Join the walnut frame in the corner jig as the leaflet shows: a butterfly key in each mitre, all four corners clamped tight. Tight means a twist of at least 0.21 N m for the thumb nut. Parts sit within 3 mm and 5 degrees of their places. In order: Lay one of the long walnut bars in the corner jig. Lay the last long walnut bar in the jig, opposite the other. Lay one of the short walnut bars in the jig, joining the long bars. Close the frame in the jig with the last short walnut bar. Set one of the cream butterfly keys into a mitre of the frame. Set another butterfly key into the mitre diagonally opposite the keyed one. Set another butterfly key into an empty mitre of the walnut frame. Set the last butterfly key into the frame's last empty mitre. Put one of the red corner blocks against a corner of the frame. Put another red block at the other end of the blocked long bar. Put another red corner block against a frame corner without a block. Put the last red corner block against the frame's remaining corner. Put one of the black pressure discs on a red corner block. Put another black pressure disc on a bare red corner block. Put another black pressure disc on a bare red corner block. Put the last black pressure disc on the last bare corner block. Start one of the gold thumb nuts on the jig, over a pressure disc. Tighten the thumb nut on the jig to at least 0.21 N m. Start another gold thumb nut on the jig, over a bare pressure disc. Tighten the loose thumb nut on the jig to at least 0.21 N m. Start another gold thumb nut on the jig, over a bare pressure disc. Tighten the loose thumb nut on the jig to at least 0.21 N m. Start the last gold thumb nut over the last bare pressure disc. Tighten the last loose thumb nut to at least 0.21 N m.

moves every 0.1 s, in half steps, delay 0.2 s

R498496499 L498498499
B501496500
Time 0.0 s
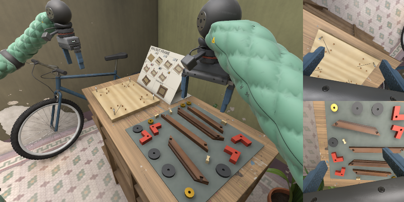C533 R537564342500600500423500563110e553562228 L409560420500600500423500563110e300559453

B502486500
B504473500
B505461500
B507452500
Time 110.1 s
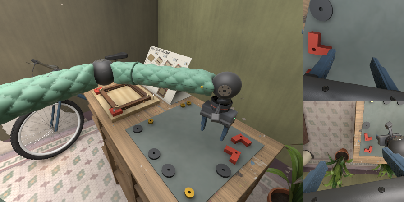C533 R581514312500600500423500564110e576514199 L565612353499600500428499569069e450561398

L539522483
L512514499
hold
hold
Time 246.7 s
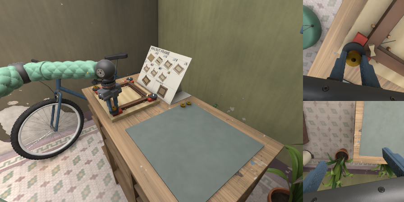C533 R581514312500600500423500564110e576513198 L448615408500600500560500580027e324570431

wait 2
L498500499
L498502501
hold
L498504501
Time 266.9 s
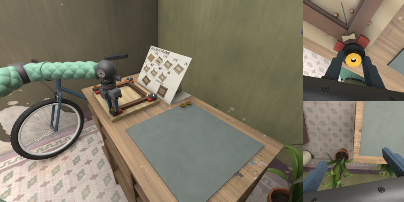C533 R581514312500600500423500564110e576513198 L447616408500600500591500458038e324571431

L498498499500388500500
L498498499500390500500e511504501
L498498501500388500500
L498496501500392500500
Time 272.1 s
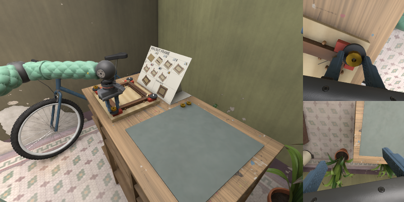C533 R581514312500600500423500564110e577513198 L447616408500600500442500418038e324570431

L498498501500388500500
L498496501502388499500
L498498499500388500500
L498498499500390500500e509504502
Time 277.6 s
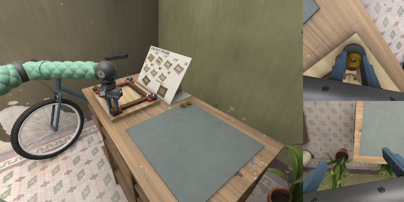C533 R581514312500600500423500564110e577513198 L447617408500600500404500528027e323569431

hold
hold
L498494499
L498478499
L502462499500498500500
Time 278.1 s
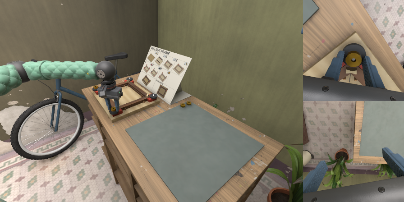C533 R581514312500600500423500564110e577513198 L448617408500600500404500529037e324568431

L520460505500494500500
L542468509500484500497
L560480515500460500507
L564490515499436498500
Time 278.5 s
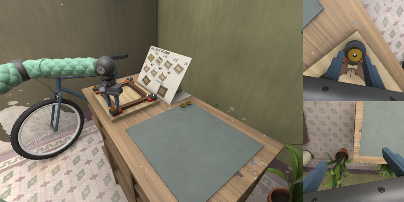C533 R581514312500600500423500564110e577513198 L451610409500600500403500526037e329566432

L562496514499422498500e567504511
L555496512502420499500
L553496512502418499500
L556496514502416499500
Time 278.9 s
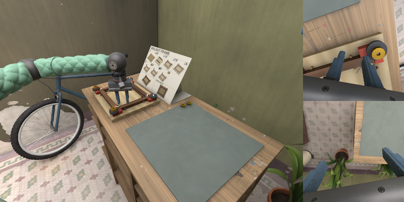C533 R581514312500600500423500564110e577513198 L464609412500600499402500479034e342567434

L556498514500418500500
L555498512499418498500
L553498512501418498500
L553496512502418499500e560504500
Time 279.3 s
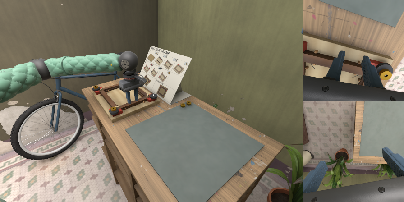C533 R581514312500600500423500564110e577513198 L476609415499600499431499427034e354568435

L554496514502418499500e564500499
L554496514502418499500e563504497
L553498512500418500500e563510495
L553498512499418498500e561510494
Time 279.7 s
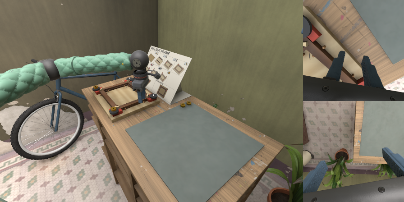C533 R581514312500600500423500564110e576513198 L489608418500600500485500401034e366568435

L554498514501418498500e564506493
L554496514502418499500
L553496512500418500500
L553496512500418500500
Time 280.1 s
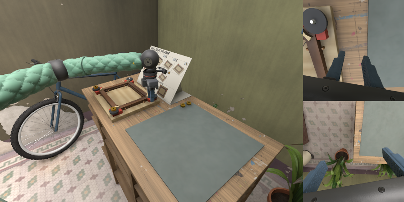C533 R581514312500600500423500564110e576513198 L501609420500600500545500410034e377569433

L553498512502418499500
L555498512502416499500
L553498512502418499500
L554500514500416500500
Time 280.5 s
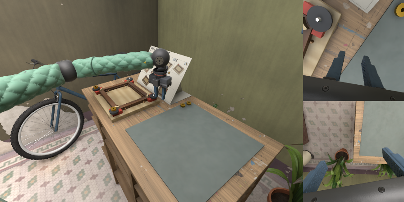C533 R581514312500600500423500564110e576513198 L513608423499600500588500452034e389569431

L553500512500420500500
L556500514502418499500
L556502514502418499500
L556506514501418498500
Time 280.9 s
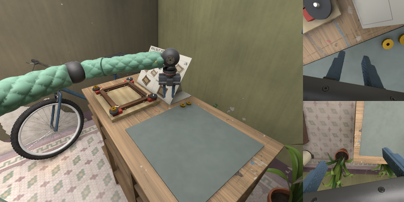C533 R581514312500600500423500564110e576513198 L525609426499600499599501510034e401570427

L564514514501428498500
L567520517502446499500
L553530512500468500500
L529532507
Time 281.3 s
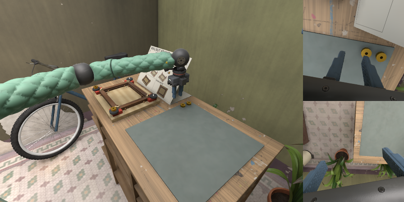C533 R581514312500600500423500564110e576513198 L538612429500600500579500561034e414571422

L507520504
L500504500
hold
hold
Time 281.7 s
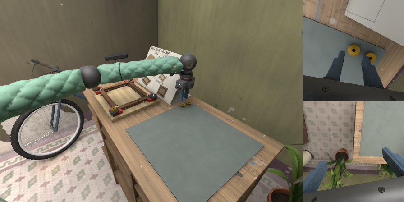C533 R581514312500600500423500564110e576513198 L545617431499600499573501568034e418573420

hold
hold
L498512501
L498528501502502499500
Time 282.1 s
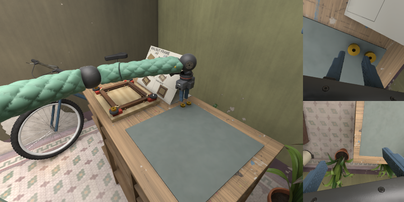C533 R581514312500600500423500564110e576513198 L545617430500600500574501568034e418573420

L496540501
L498544499
L498536499
L498522499
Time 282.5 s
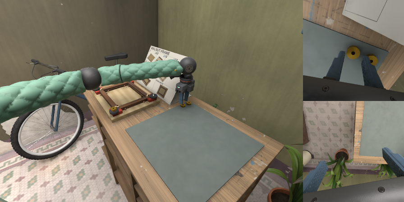C533 R581514312500600500423500564110e576513198 L545624431500600500574500567034e418577419

L496510499
hold
hold
L498496501500500500466
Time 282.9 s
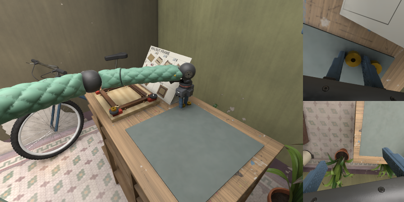C533 R581514312500600500423500564110e576513198 L545629431500600500574500567034e418579419

hold
hold
hold
hold
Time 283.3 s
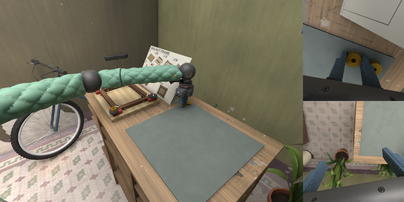C533 R581514312500600500423500564110e576513198 L545629431500600500574500567028e418578419

hold
L496478499
L495454497
L490426492499496498500
L479414483499492498500
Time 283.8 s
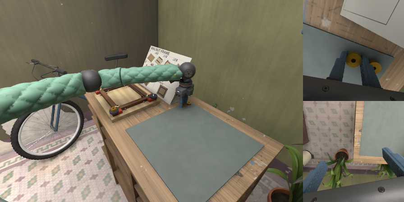C533 R581514312500600500423500564110e576513198 L545625431500600500574500567028e418576419

L462424473500486500500
L443456468498480501500
L424480481498476501500
L410494504498474501500
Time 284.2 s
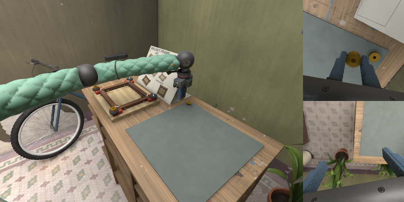C533 R581514312500600500423500564110e576513198 L538611426501600501567499574028e411572423

L396498537498470501500
L388498562498464501500
L390500574498464501500
L402502573501470502500
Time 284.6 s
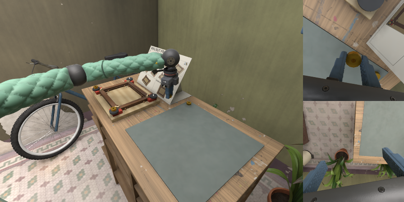C533 R581514312500600500423500564110e576513198 L517610432501600500549500587028e391574430

L426506556501480502500
L454508536
L478506517500498500500
hold
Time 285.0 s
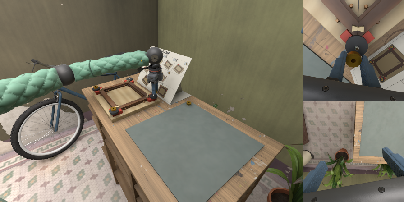C533 R581514312500600500423500564110e576513197 L502612444500600500535500594028e377575433

hold
hold
hold
L496500499
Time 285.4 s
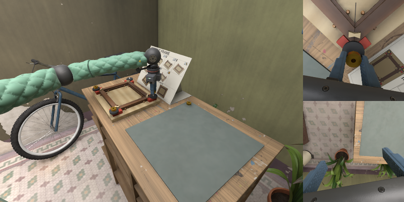C533 R581514312500600500423500564110e576513198 L501612445500600500535500594028e376575433

L496504499
L498506499
L498504501
L498504501
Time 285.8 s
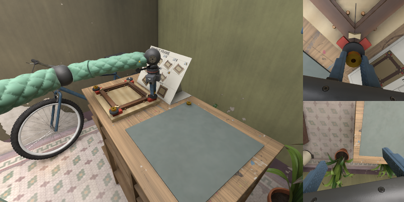C533 R581514312500600500423500564110e576513198 L501614445500600500535500594028e375576433

L496506499
L496506499
L498506499
hold
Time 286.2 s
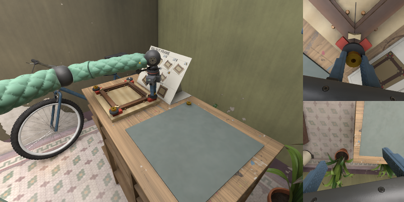C533 R581514312500600500423500564110e576513198 L501615445500600500535500594027e375577433

hold
hold
L498500499500512500500
L498498499500530500500
L498498499500564500500
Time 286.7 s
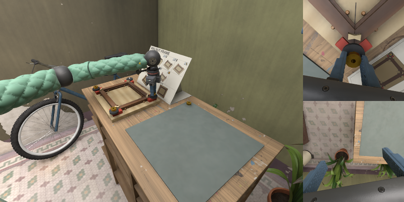C533 R581514312500600500423500564110e576513198 L501615445500600500536500593027e375577433

L498498499500594500500
L498498499500608500500
L498498499500612500500
L498498499500612500500
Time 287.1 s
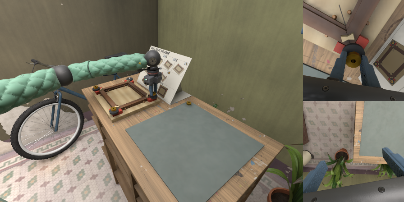C533 R581514312500600500423500564110e576513198 L501615445500600500578500563027e375575433

L498498499500610500500
L498498499500612500500
L497498497500608500500
L497498497498610501500
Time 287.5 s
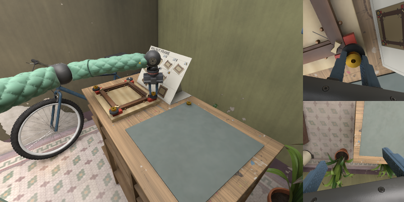C533 R581514312500600500423500564110e576513198 L501616445500600500599500486027e375573433

L497498497498612501500
L497498497500612500500
L497498497500612500500
L495498497500610500500
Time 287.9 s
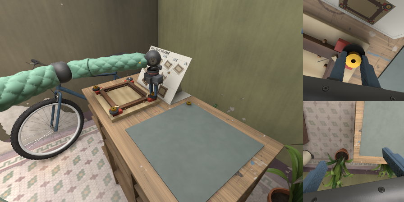C533 R581514312500600500423500564110e576513198 L501616445500600500558500418027e375571433

L495498497500610500500
L496498499500610500500e516490500
L496498499500610500500
L496498499500610500500
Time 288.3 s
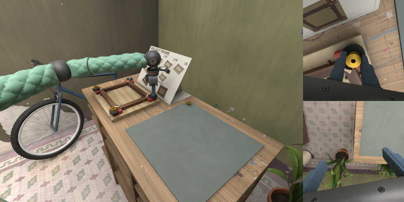C533 R581514312500600500423500564110e576513198 L501616445500600500480500402027e375569434

L496498499501612502500
L496498499501612502500
L496498499500612500500
L496498499500612500500
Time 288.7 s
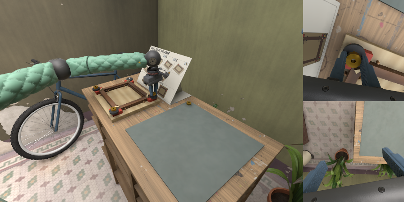C533 R581514312500600500423500564110e576513198 L501616445500600500415500447027e374567434

L496498501500610500500
L496498501500610500500
L496498501500610500500
L496498501500612500500
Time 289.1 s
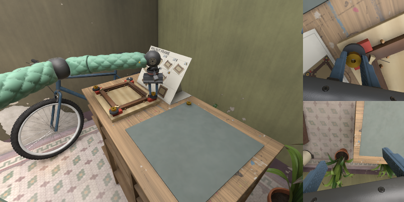C533 R581514312500600500423500564110e576513198 L501616445500600500403500525027e374566434

L496498501500610500515
L498498501500576500511
L498498501500520500500
L498498499500462500500
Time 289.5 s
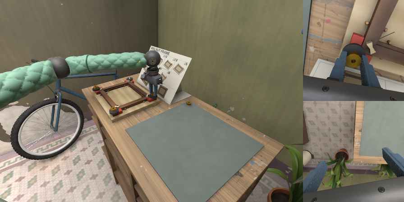C533 R581514312500600500423500564110e576513198 L501616445500600500450500587039e374565434

L498496499500418500500
L498496499500396500500e516504498
L498496499500388500500
L498498499500388500500
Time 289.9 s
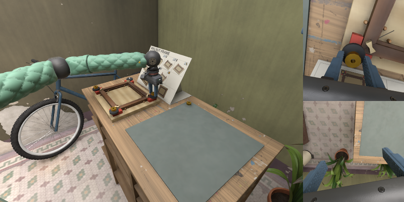C533 R581514312500600500423500564110e576513198 L501616445500600500424500565038e374565434

L498500499500390500500
L498498501500388500500
L498496501500388500500
L498496499500390500500
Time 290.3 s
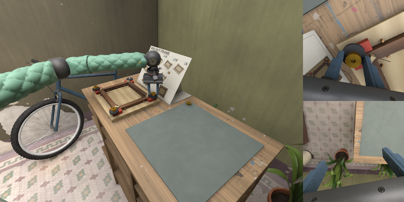C533 R581514312500600500423500564110e577513198 L501616445500600500401500488038e374567434

L496496499500390500500
L496498499500388500500
L498498499502388499500
L498498499502390499500
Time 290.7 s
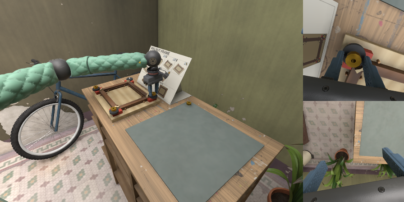C533 R581514312500600500423500564110e576513198 L501616445500600499440499420038e374568434

L498496501500386500500
L496496501500388500500
L498498499500388500500e516506498
L498498499500388500500
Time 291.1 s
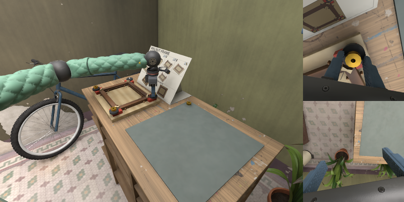C533 R581514312500600500423500564110e576513198 L501616445500600500518500402038e375570434

L498496499500388500500
L496496499500388500500
L496498501500390500500
L498498501500388500500
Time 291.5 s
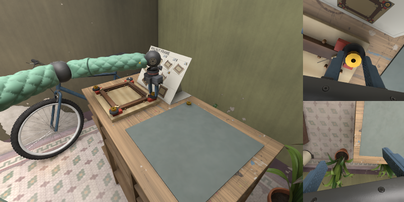C533 R581514312500600500423500564110e576513198 L501616445500600500584500446038e375572433

L498498499500388500500
L498496499500390500500
L498498499500388500500
L498498499500386500500
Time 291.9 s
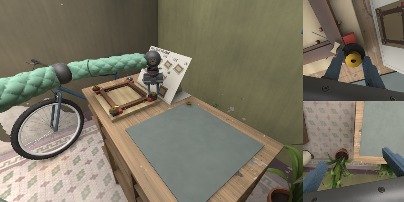C533 R581514312500600500423500564110e576513198 L501616445500600500597500523038e375574433

L496498501500388500500
L496496501500408500462
L498498499500458500500
L498496499500516500500
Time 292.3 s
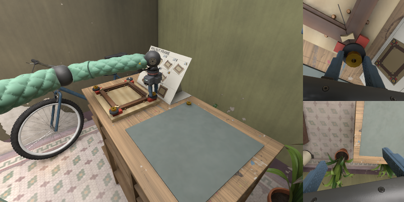C533 R581514312500600500423500564110e576513198 L501616445500600500550500587038e375577433

L498496499500566500500
L498496499500596500500
L498496499500610500500
L498496499500612500500
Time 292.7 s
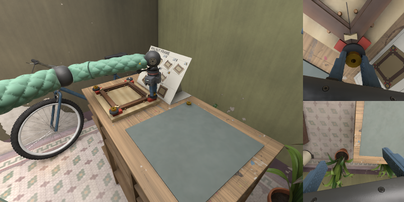C533 R581514312500600500423500564110e576513198 L501616445500600500566500575029e375576433

L498496499500612500500
L498496499500612500500
L498496499500612500500
L498496499500610500500
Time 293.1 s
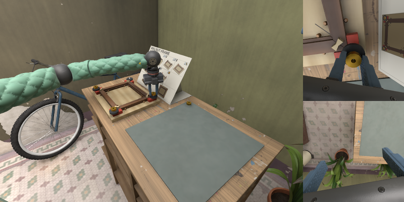C533 R581514312500600500423500564110e576513198 L501616445500600500600500502029e375573433

L498496499500612500500e510488499
L496496499500610500500
L496496499500610500500
L498496499500612500500
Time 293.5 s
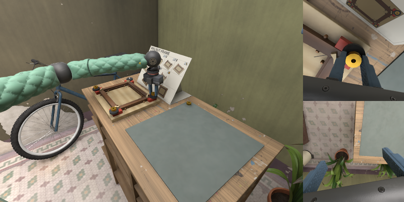C533 R581514312500600500423500564110e576513197 L501616445500600500570500429029e375570433

L498496499500610500500
L498496499500612500500
L498496499500610500500
L498496499500610500500
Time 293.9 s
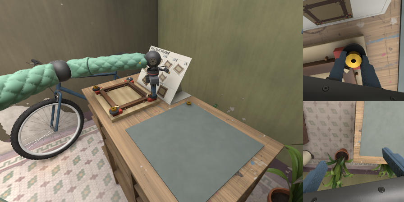C533 R581514312500600500423500564110e576513197 L501616445500600500496500400029e375569434

L496496499500610500500
L496496499500614500500
L496496499500612500500
L498496499500612500500
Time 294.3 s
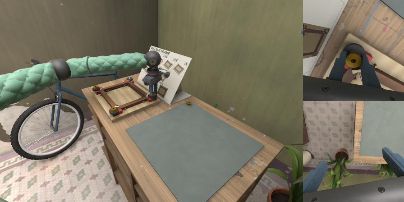C533 R581514312500600500423500564110e576513197 L501616445500600500425500434029e374568434

L498496499500612500500
L498496499500610500500
L498496499500610500500
L498496499500610500500
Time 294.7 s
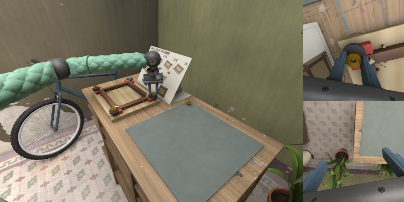C533 R581514312500600500423500564110e576513197 L501616445500600500401500510029e374566434

L498496499500610500500
L498496499500608500500
L498496499500574500500
L498496499500534500500
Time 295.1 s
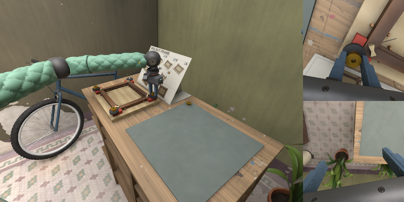C533 R581514312500600500423500564110e577513197 L501616445500600500438500579029e374565434

hold
hold
L498496499500488500514
L498496499500470500509
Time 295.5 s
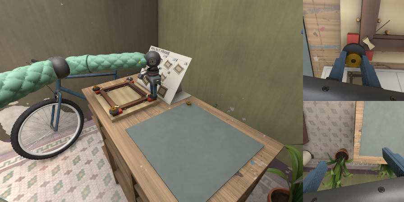C533 R581514312500600500423500564110e576513197 L501616445500600500459500591029e374565434

L498496499500436500500e514500498
L496498501500408500500
L496498501500390500500
L496498501500388500500
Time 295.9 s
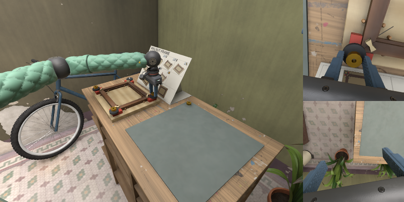C533 R581514312500600500423500564110e576513198 L501616445500600500432500573038e374565434

L498498499500388500500
L498498499500388500500
L498498499500388500500
L496496499500388500500
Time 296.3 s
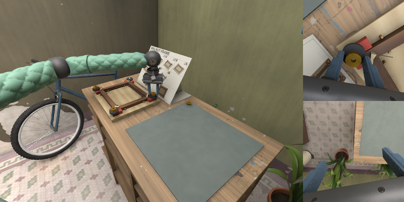C533 R581514312500600500423500564110e576513198 L501616445500600500400500501038e375566434

L496496499500388500500
L498496501500388500500
L498498501500390500500
L498498499502388499500
